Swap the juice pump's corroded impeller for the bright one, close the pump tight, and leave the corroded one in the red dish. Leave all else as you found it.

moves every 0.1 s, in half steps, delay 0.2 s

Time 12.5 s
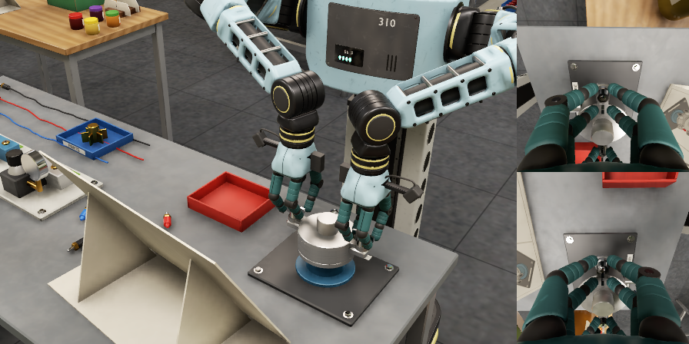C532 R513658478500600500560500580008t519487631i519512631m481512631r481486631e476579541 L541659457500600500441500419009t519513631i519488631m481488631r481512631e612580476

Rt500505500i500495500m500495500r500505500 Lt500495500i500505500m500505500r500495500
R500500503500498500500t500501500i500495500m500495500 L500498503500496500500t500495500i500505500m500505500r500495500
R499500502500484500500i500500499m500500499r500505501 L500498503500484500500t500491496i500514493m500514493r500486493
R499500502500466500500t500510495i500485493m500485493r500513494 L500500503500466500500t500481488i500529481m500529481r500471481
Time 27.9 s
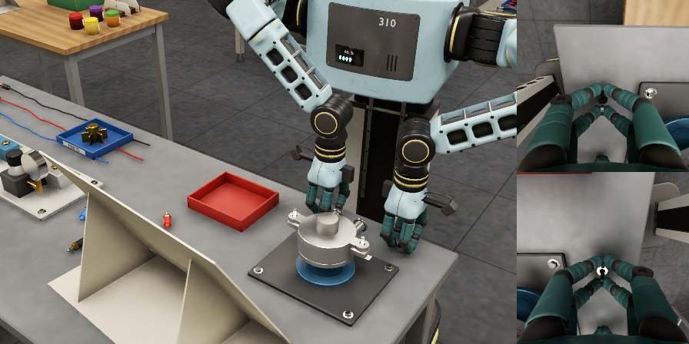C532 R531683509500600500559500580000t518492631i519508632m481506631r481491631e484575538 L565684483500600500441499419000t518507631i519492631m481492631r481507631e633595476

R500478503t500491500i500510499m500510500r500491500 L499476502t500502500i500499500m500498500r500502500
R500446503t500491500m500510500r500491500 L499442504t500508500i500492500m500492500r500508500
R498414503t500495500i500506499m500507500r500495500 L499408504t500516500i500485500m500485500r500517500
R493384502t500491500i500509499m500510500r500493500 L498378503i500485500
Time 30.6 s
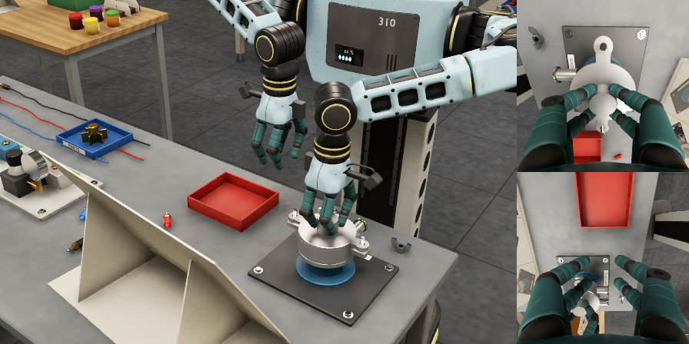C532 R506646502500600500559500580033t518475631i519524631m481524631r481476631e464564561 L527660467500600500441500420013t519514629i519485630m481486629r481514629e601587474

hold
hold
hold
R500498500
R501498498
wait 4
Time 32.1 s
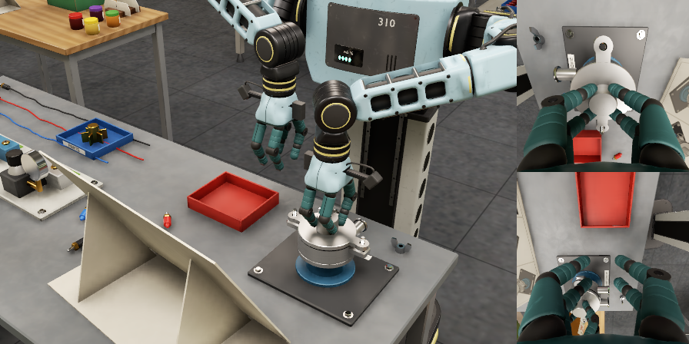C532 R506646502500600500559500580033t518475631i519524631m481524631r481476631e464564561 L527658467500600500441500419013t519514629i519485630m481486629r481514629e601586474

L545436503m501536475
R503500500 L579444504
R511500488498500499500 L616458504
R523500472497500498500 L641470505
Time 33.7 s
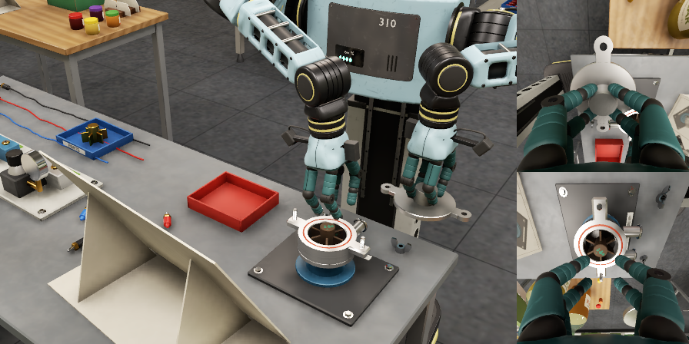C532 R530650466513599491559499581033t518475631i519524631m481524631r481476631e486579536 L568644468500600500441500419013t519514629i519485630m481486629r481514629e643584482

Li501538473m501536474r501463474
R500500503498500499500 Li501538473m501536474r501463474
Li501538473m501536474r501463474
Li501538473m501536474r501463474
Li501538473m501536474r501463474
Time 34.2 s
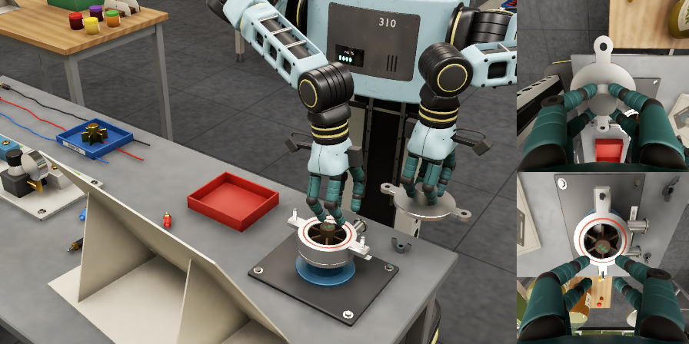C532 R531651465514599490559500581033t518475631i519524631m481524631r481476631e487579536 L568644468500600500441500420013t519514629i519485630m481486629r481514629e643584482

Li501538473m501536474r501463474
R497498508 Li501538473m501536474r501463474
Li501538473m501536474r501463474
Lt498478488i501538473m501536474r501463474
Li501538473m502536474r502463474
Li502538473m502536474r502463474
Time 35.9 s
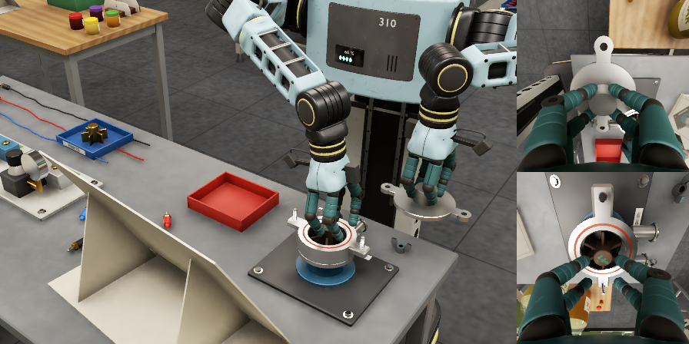C532 R531660465514598490559500581033t518475631i519524631m481524631r481476631e486583535 L568644468500600500441500419013t519514629i519485630m481486629r481514629e643584482

Ri500501500m500497501r500503501 Li502538473m502536474r502463474
Rt500499501 Lt499478489i502538473m502536474r502463474
Rm500497501r500503501 Li502538473m502537474r502463474
Rt500509498i500486496m500489496r500511496 Li502538473m502536474r502463474
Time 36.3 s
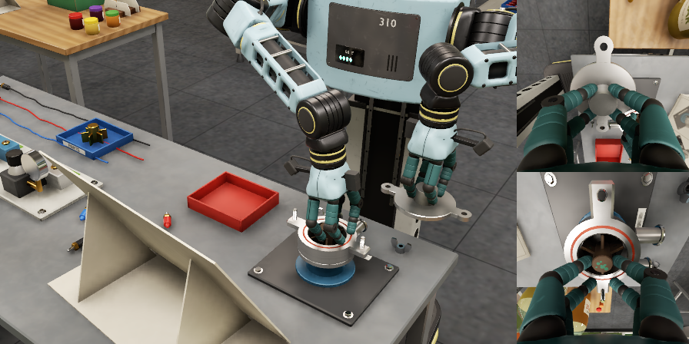C532 R531663465514598490559500581025t518479631i519521631m481517631r481484631e487585534 L568644468500600500441500419013t519514629i519485630m481486629r481514629e643584482

Rt500521491i500469485m500472485r500528485 Li502538473m502536474r502463474
Rt500530484i500457472m500462472r500538472 Li502538473m502536474r502463474
Rm500470477r500530477 Li502538473m502536474r502463474
Rt500527486i500460474m500472480r500528480 Li502538473m502536474r502463474
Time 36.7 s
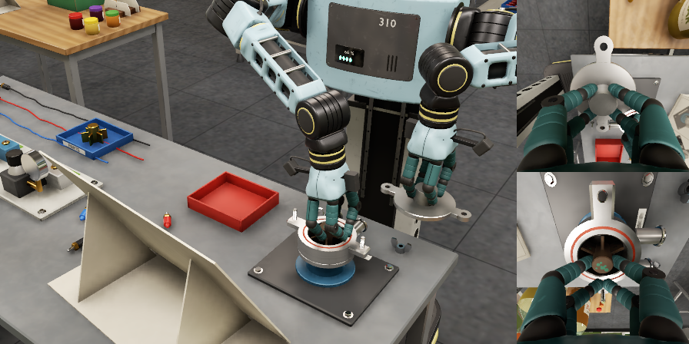C532 R531663465514598490559500581018t518483630i519517630m481505627r481495627e486585534 L568644468500600500441500420013t519514629i519485630m481486629r481514629e643584482

Rt500526487m500473481 Li502538473m502536474r502463474
Li502538473m502536474r502463474
Rr500527481 Li502538473m502536474r502463474
Rt501525487i500461475m500473481 Li502538473m502536474r502463474
R499492504m500474481r500526481 Li502538473m502536474r502463474
R499484504t500525488 Li502538473m502536474r502463474
R499470504m500474482 Li502538473m502536474r502463474
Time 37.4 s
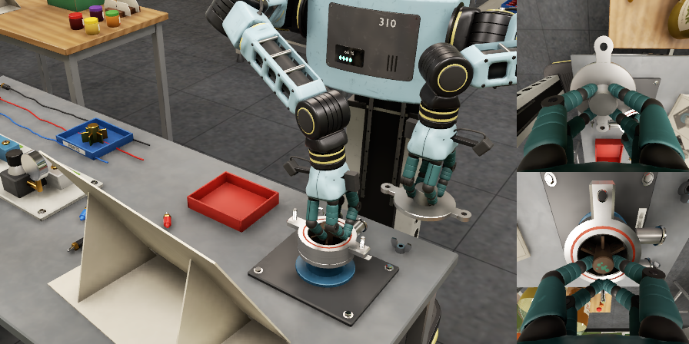C532 R531663465514598490559500581018t518484630i519517630m481505627r481495627e486585534 L568644468500600500441500419013t519514629i519485630m481486629r481514629e643584482

R499456504 Li502538473m502536474r502463474
R499442504 Li502538473m502536474r502463474
R494428508 Li502538473m502536474r502463474
R480428527 Li502538473m502536474r502463474
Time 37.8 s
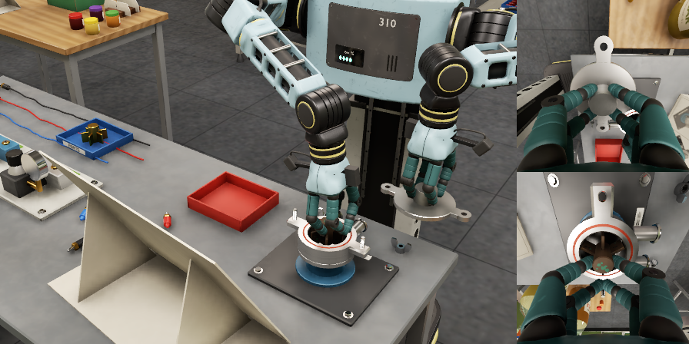C532 R531659465514598490559500581018t518484630i519517630m481505627r481495627e486582535 L568644468500600500441500419013t519514629i519485630m481486629r481514629e643584482

R459434552 Li502538473m502536474r502463474
R432452582 Li502538473m502536474r502463474
R410470608 Li502538473m502536474r502463474
R397484623e396456600 Li502538473m502536474r502463474
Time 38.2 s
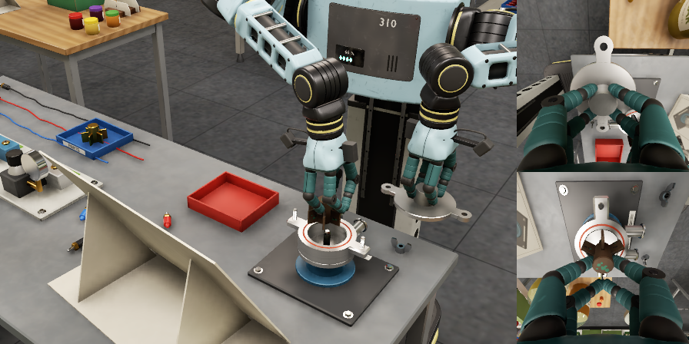C532 R527648469514598489559500581018t518484630i519517630m481505627r481495627e479574541 L568644468500600500441500419013t519514629i519485630m481486629r481514629e643584482

R393492630 Li502538473m502536474r502463474
R393502630 Li502538473m502537474r502463474
R396512630 Li502538473m502537474r502463474
R401532623 Li502538473m502536474r502463474
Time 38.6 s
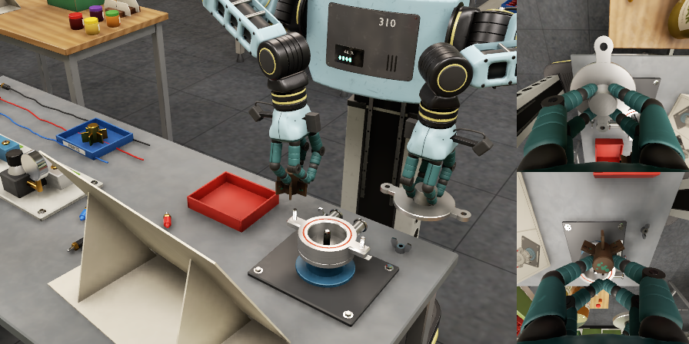C532 R511645488514598488559501580018t518484630i519517630m481505627r481495627e462568559 L568644468500600500441500420013t519514629i519485630m481486629r481514629e643584482

R406550617t501524488i500461476r500525482e421546610 Lt498478489i502538473m502536474r502463474
R415566608e423578604 Li502538473m502537474r502463474
R421572600e429598602 Li502538473m502537474r502463474
R434564583e448588586 Li502538473m502537474r502463474
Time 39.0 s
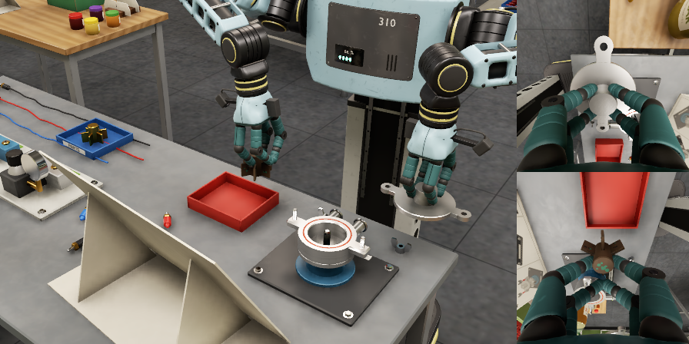C532 R495650507515598489559501581018t519484630i519517630m481505627r481495627e449574578 L568644468500600500441500419013t519515629i519485630m481486629r481514629e643584482

R451550563e467568568 Li502538473m502537474r502463474
R471530539 Li502538473m502537474r502463474
R487514520 Li502538473m502537474r502463474
R496504509 Li502538473m502537474r502463474
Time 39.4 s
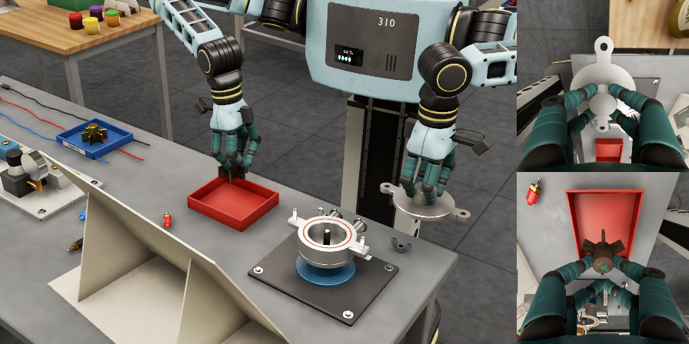C532 R485660519515598489559500581018t519484630i519517630m481505627r481495627e442586591 L568644468500600500441500419013t519515629i519485630m481486629r481514629e643584482

Li502538473m502537474r502463474
Li502538473m502537474r502463474
Ri500461475r500526482 Li502538473m502537474r502463474
R502506501 Li502538473m502537474r502463474
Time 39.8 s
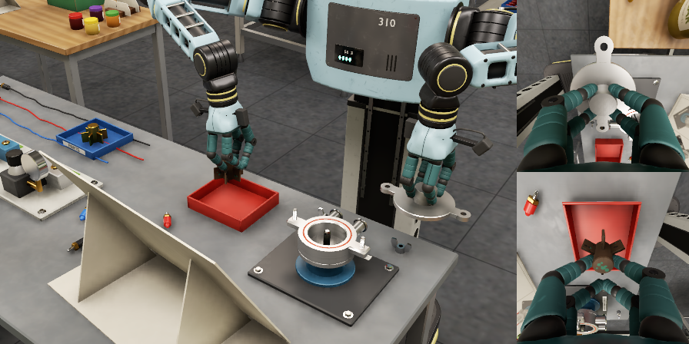C532 R484662521514598490559500581018t519484630i519517630m481505627r481495627e441587592 L568644468500600500441500419013t519515629i519485630m481486629r481514629e643584482

R504520498 Li502538473m502537474r502463474
R508540496 Li502538473m503537474r502463474
R509560494e498532469 Li502538473m503537474r503463474
R511570496 Li502538473m503537474r503463474
R510566497 Li502538473m503537474r503463474
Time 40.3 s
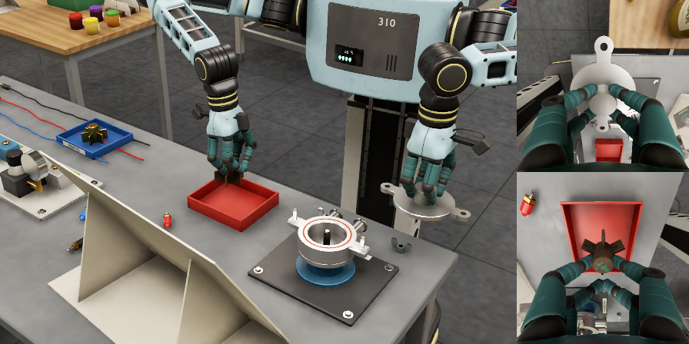C532 R484666520514598490559500581018t519483630i519517630m481505627r481495627e441588589 L568644468500600500441500419013t519515629i519485630m481486629r481514629e643584482

R506552499 Li503538473m503537474r503463474
R503536502 Li503538473m503537474r503463474
R502520504 Li503538473m503537474r503463474
Rt499524489i501461475 Li503538473m503537474r503463474
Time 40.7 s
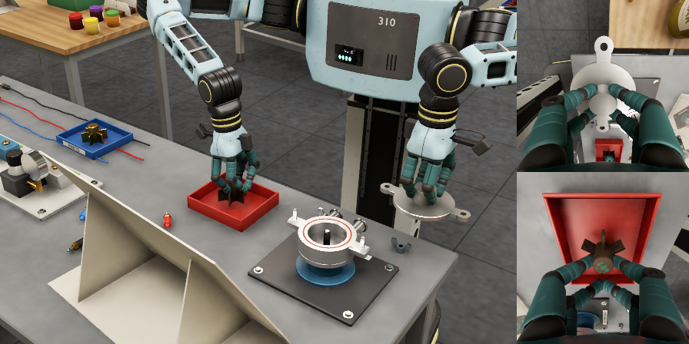C532 R485676519514598490559499581018t519483630i519517630m481505627r481495627e441593585 L568644468500600500441500419013t519515629i519485630m481486629r481514629e643584482

R500502503i501461475 Li503538473m503537474r503463474
Ri501461475 Li503538473m503537474r503463474
Ri501461475 Li503538473m503537474r503463474
Ri501461475r500525482 Li503538473m503537474r503463474
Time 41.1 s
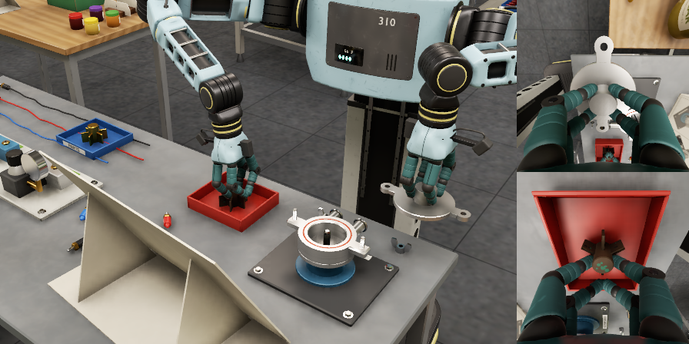C532 R486678519514598490559500581018t519483630i519517630m481505627r481495627e441593585 L568644468500600500441500419013t519515629i519485630m481486629r481514629e643584482

Rt500518493i501469484m500480488r500520488 Li503538473m503537474r503463474
R500502503t500506498i500489496m500493497r500507497 Li503538473m503537474r503463474
R499504502t500499500i500501500m500501500r500499500 Li503538473m503537474r503463474
Rt500497500i500503500m500503500r500497500 Li503538473m503537474r503463474
R499502502t500495500i500505500m500505500r500495500 Li503538473m503537474r503463474
R500492503t500493500i500507500m500512502r500487502 Li503538473m503537474r503463474
R500480503t500493501i500506500m500513503r500486503 Li503538473m503537474r503463474
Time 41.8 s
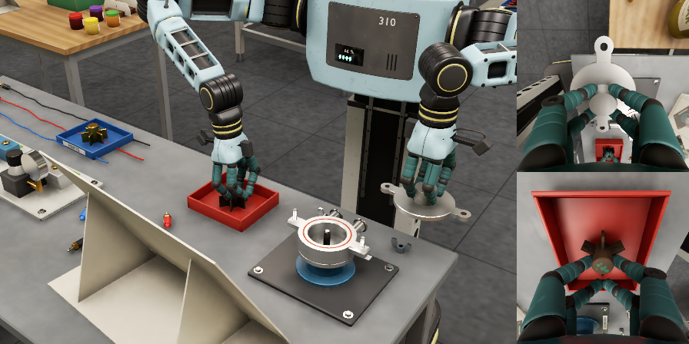C532 R486678519514598490559500581022t518481630i519519631m481507628r481493628e441594585 L568644468500600500441500419013t519515629i519485630m481486629r481514629e643584482

R500458503t500498501i500502501m500512503r500488503 Lt499478490i503538473m503537474r503463474
R498436506m500508502r500492502 Li503538473m503537474r503463474
R488408513i500499500m500505501 Li503538473m503537474r503463474
R471390526 Lt498478489i503538473m503536474r503463474
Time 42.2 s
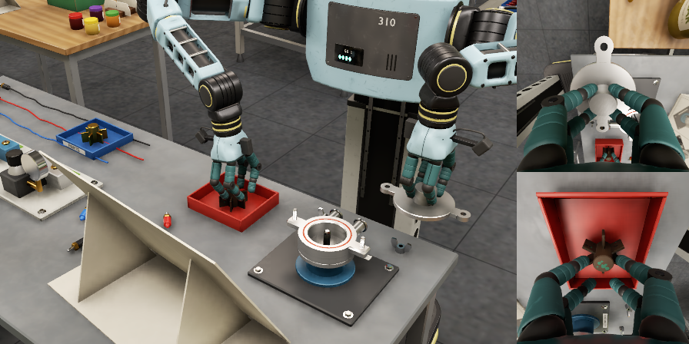C532 R485676519514598490559500581035t518474631i519525631m481519630r481481630e441593586 L568644468500600500441500419013t519515629i519485630m481486629r481514629e643584482

R448380543r500498500 Li503538473m503536474r503463474
R427384558m500501500 Li503538473m503536474r503463474
R408402574 Li503538473m503537474r503463474
R395426584 Li503538473m503537474r503463474
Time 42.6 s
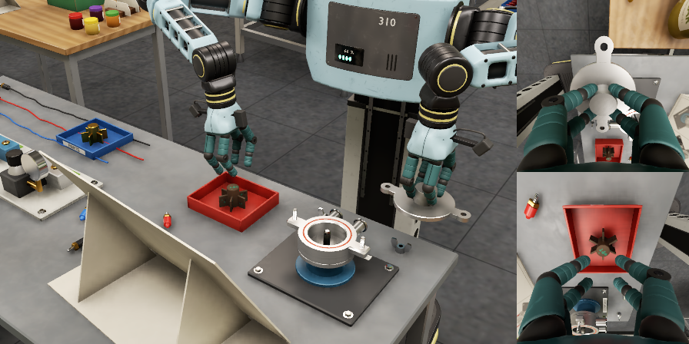C532 R480658523514598489559501580033t518475631i519524631m481524631r481476631e440590601 L568644468500600500441500419013t519515629i519485630m481486629r481514629e643584482

R384454593 Li503538473m503537474r503463474
R375476599 Li503538473m503537474r503463474
R369492602 Li503538473m503537474r503463474
R368498604e540564584 Li503538473m503537474r503463474
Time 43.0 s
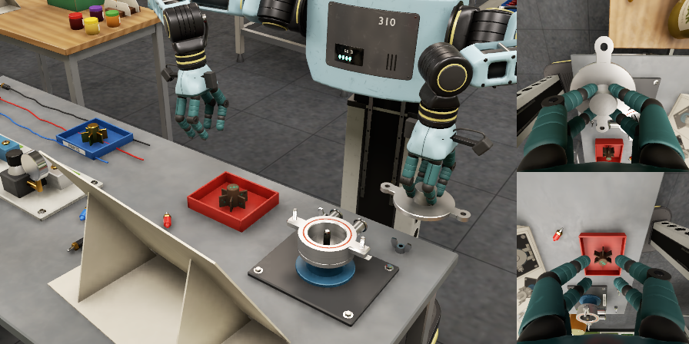C532 R466646534515598489559501581033t518475631i519524631m481524631r481476631e442596616 L568644468500600500441500419013t519515629i519485630m481486629r481514629e643584482

R369500607e537560567 Li503538473m503537474r503463474
R369500607e533550552 Li503538473m503537474r503463474
R369502607e529538539 Li503538473m503537474r503463474
R367502605e521528525 Li503538473m503537474r503463474
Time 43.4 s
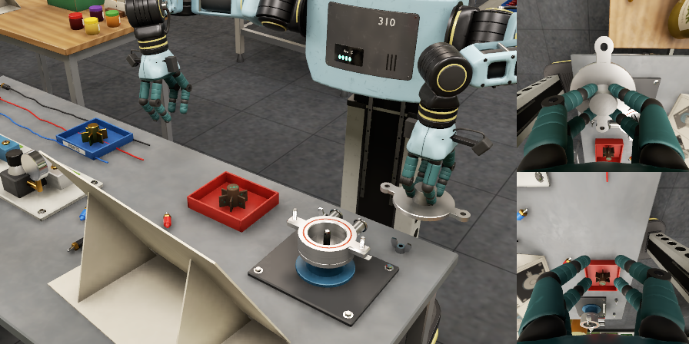C532 R442645553515598489559500581033t518475631i519524631m481524631r481475631e450609633 L568644468500600500441500419013t519515629i519485630m481486629r481514629e643584482

R368502604 Li503538473m503537474r503463474
R371506603 Li503538473m503537474r503463474
R376518600 Li503538473m503537474r503463474
R382536595 Li503538473m503537474r503463474
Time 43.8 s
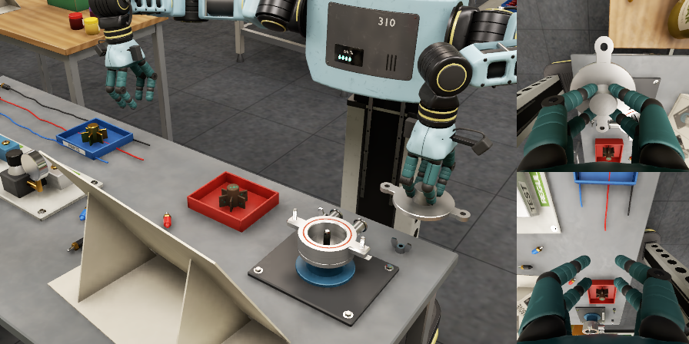C532 R423645567515598489559500581033t518475631i519524631m481524631r481475631e453612637 L568644468500600500441500419013t519515629i519485630m481486629r481514629e643584482

R393558587e496494495 Li503538473m503537474r503463474
R404574578502502504500e491496488 Li503538473m503537474r503463474
R425570564 Li503538473m503537474r503463474
R445558547 Li503538473m503537474r503463474
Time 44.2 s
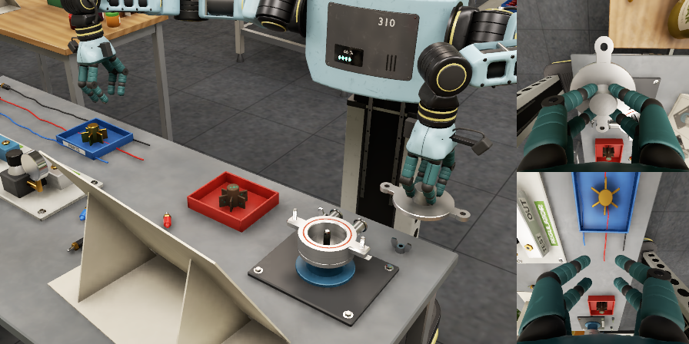C532 R404650582516598489559500581033t518475631i519524631m481524631r481475631e452611637 L568644468500600500441500419013t519515629i519485630m481486629r481514629e643584482

R469534529 Li503538473m503537474r503463474
Li503538473m503537474r503463474
Li503538473m503537474r503463474
Li503538473m503537474r503463474
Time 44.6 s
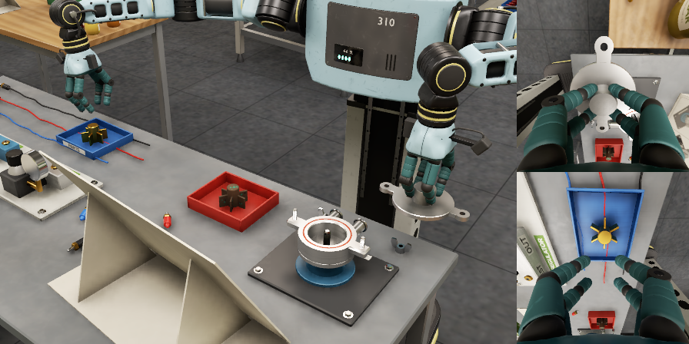C532 R393660591516598489560499580033t518475631i519524631m481524631r481475631e451610635 L568644468500600500441500419013t519515629i519485630m481486629r481514629e643584482

Li503538473m503537474r503463474
Li503538473m503537474r503463474
Li503538473m503537474r503463474
Li503538473m503537474r503463474
R506498499 Li503538473m503537474r503463474
Li503538473m503537474r503463474
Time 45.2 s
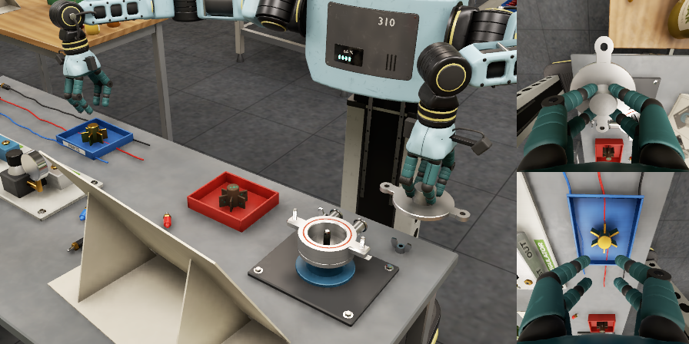C532 R392661591514598490560500580033t518475631i519524631m481524631r481475631e451610635 L568644468500600500441500419013t519515629i519485630m481486629r481514629e643584482

Li503538473m503537474r503463474
Li503538472m503537474r503463473
Li503538472m503537474r503463473
Li503538473m503537474r503463474
Li503538473m503537474r503463474
R503504502 Li503538473m503537474r503463474
R503514502 Li503538472m503537474r503463473
R502530504500502500500 Li503538472m503537474r503463473
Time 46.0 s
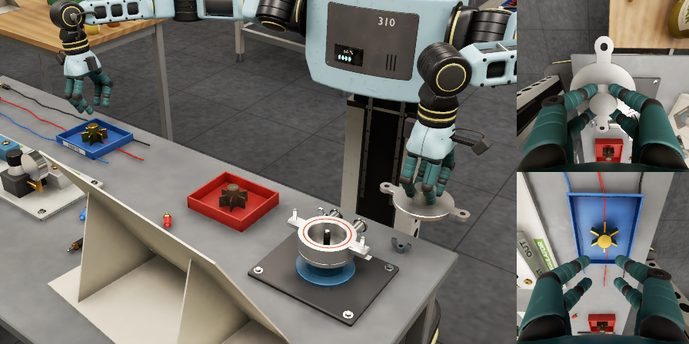C532 R393661591514598490560500580033t518475631i519524631m481524631r481475631e451610635 L568644468500600500441500419013t519515629i519485630m481486629r481514629e643584482

R502548507 Li503538473m503537474r503463474
R502558507500504500500 Li503538473m503537474r503463474
R502560507 Li503538473m503537474r503463474
R502552504 Li503538472m503537474r503463473
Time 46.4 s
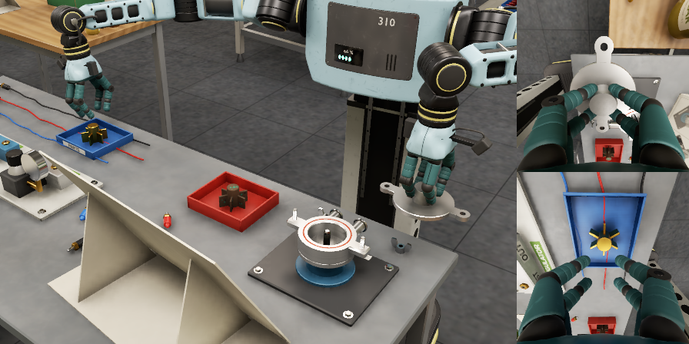C532 R393665591514598490560500580033t518475631i519524631m481524631r481475631e451610635 L568644468500600500441500419013t519515629i519485630m481486629r481514629e643584482

R502544504 Li503538472m503537474r503463473
R503532502t500511500i500490500m500490500r500510500 Li503538473m503537474r503463474
R503522502t500508498i500488497m500489497r500511497 Li503538473m503537474r503463474
R503514502t500504500i500496500m500497500r500503500 Li503538473m503537474r503463474
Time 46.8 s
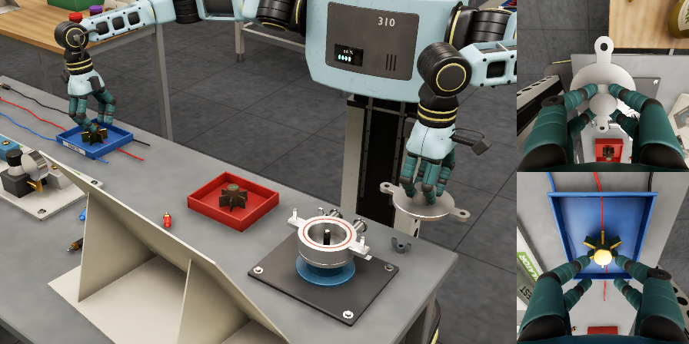C532 R393675592515598490561499579032t518476631i519524631m481524631r481476631e451610635 L568644468500600500441500419013t519515629i519485630m481486629r481514629e643584482

Rt500499500i500501500m500496501r500504501 Li503538472m503537474r503463473
Li503538472m503537474r503463473
R502500501m500497501r500503501 Li503538472m503537474r503463473
Rt500511496i500486495m500488495r500512495 Li503538473m503537474r503463474
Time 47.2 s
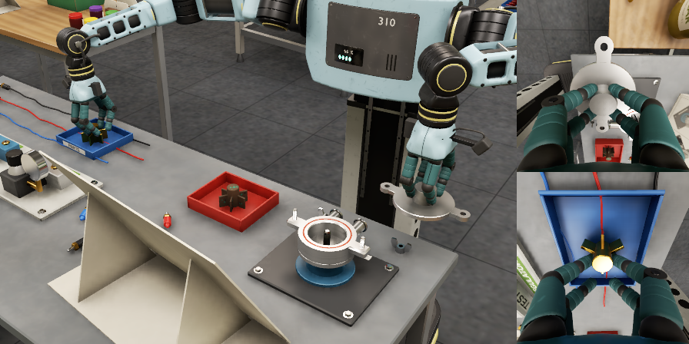C532 R393678592514598490561500579024t518480631i519520631m481517630r481482630e451610635 L568644468500600500441500419013t519515629i519485630m481486629r481514629e643584482

Rt500518493i500475490m500479489r500521489 Li503538473m503537474r503463474
Rt500518493i500474489m500479489r500522489 Li503538472m503537474r503463473
Rt500513495i500479492m500490495r500510495 Li503538472m503537474r503463473
Li503538472m503537474r503463473
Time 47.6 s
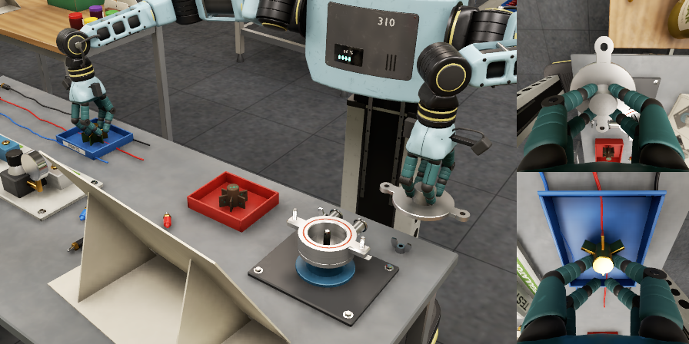C532 R393678592514598490561500579019t518483630i519518630m481506627r481494627e451610635 L568644468500600500441500419013t519515629i519485630m481486629r481514629e643584482

Rt500513495 Li503538473m503537474r503463474
Ri500478491r500509495 Li503538473m503537474r503463474
Li503538472m503537474r503463473
R502494501t500514495m500489495r500510495 Li503538472m503537474r503463473
R502484501t500515494i500477490m500489494r500511494 Li503538472m503537474r503463473
R503470500i500476490m500488494 Li503538473m503537474r503463474
R511444496i500476489 Li503538473m503537474r503463474
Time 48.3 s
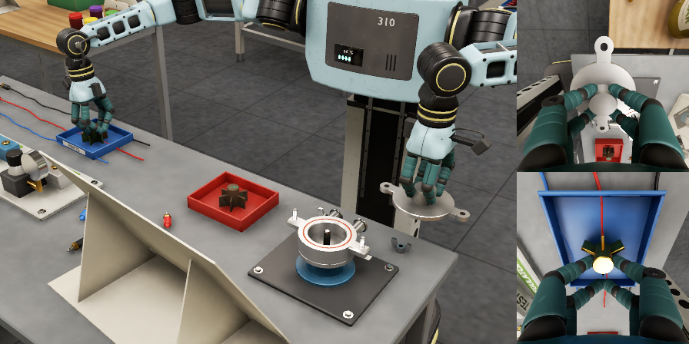C532 R393678592514598489561500579019t518483630i519518631m481506627r481494627e451610635 L568644468500600500441500419013t519515629i519485630m481486629r481514629e643584482

R520420487t500516494i500475489m500488493r500512493 Li503538472m503537474r503463473
R537398470 Li503538472m503537474r503463473
R555384453t500518493i500472486m500484491r500516491 Li503538472m503537474r503463473
R574380438t500520491i500469484m500481489r500519489 Li503538472m503537474r503463473
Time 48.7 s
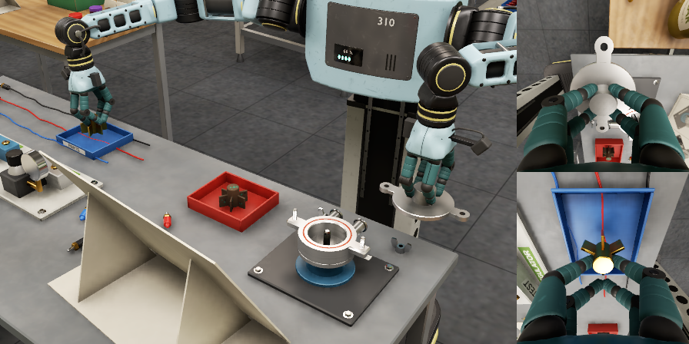C532 R395667590514598489561500579018t518483630i519518631m481505627r481494627e452610637 L568644468500600500441500419013t519515629i519485630m481486629r481514629e643584482

R586388427t500522490i500466481m500479487r500521487 Li503538472m503537474r503463473
R600412415t500523489i500465480m500478486r500522486 Li503538472m503537474r503463473
R610440405t500522489m500479486r500521486e491496488 Li503538472m503537474r503463473
R619466397t500522490i500466481r500521487 Li503538472m503537474r503463473
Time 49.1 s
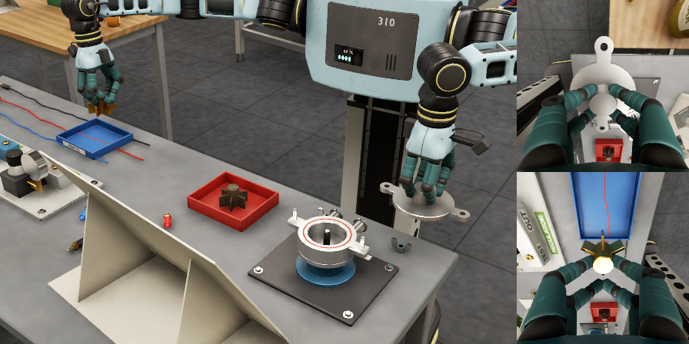C532 R407649579513599490561500579018t518483630i519517631m481505627r481495627e453610638 L568644468500600500441500419013t519515629i519485630m481486629r481514629e643584482

R625484391 Li503538472m503537474r503463473
R628492388500498497500 Li503538472m503537474r503463473
R631496388 Li503538472m503537474r503463473
R632498386 Li503538472m503537474r503463473
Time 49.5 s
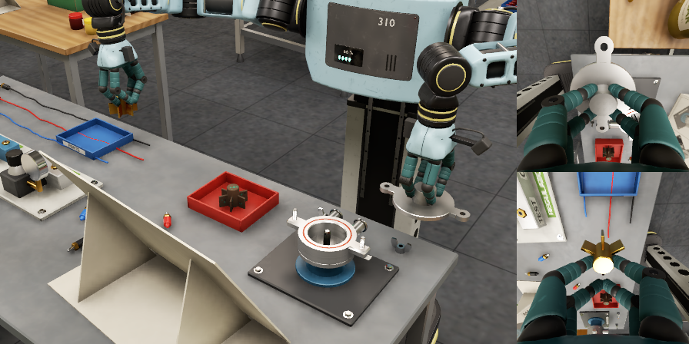C532 R426645561513599490561500579018t518484630i519517631m481505627r481495627e450608634 L568644468500600500441500419013t519515629i519485630m481486629r481514629e643584482

R632498389 Li503538472m503537474r503463473
R632498389 Li503538472m503537474r503463473
R632498389497498498500e467444396 Li503538472m503537474r503463473
R631498388 Li503538472m503537474r503463473
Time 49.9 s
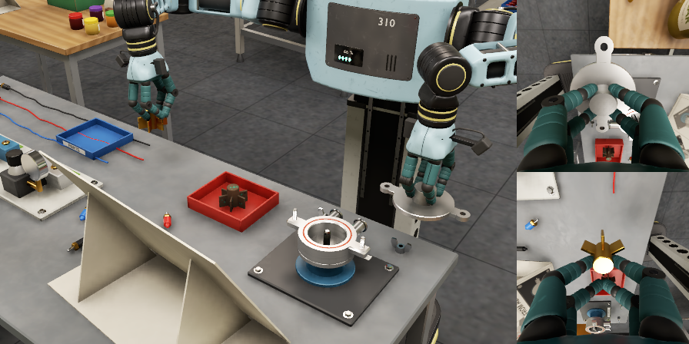C532 R446645542513599491561499579018t518484630i519517631m481505627r481495627e445601624 L568644468500600500441500419013t519515629i519485630m481486629r481514629e643584482

R631498388 Li503538472m503537474r503463473
R631498388 Li503538472m503537474r503463473
R632498389e506444348 Li503538472m503537474r503463473
R632498389498498499500e520448345 Li503538472m503537474r503463473
